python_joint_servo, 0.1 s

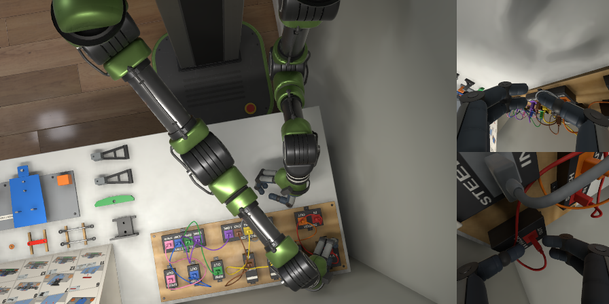R joints -29 60 34 9 -64 -123, 689 237 49, -26 61 -75, -88 17 44, 29, tips 0 -20 129, 12 21 129, -12 31 132. L joints -10 3 133 -3 -96 -118, 494 83 67, 18 -56 -81, 77 59 -24, 14, tips 0 16 129, 12 -15 131, -12 -15 131. Torso joints 498. Base. Camera 461 -21 1401, -7 2 -100, 17 98 0
right.servo_j([-0.503, 1.043, 0.593, 0.157, -1.110, -2.154])
right.gripper.move(0.029)
right.move_thumb(0.000, -0.020, 0.129)
right.move_index(0.012, 0.021, 0.129)
right.move_middle(-0.012, 0.031, 0.132)
left.servo_j([-0.171, 0.048, 2.320, -0.058, -1.682, -2.064])
left.gripper.move(0.014)
left.move_thumb(0.000, 0.016, 0.129)
left.move_index(0.012, -0.015, 0.131)
left.move_middle(-0.012, -0.015, 0.131)
torso.move(0.498)
base.move(0.000, 0.000, 0.000)

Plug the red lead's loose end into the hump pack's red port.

right.servo_j([-0.503, 1.013, 0.672, 0.156, -1.161, -2.145])
right.gripper.move(0.027)
right.move_thumb(0.000, -0.023, 0.130)
right.move_index(0.012, 0.020, 0.130)
right.move_middle(-0.012, 0.021, 0.131)
left.servo_j([-0.171, 0.049, 2.319, -0.058, -1.682, -2.064])
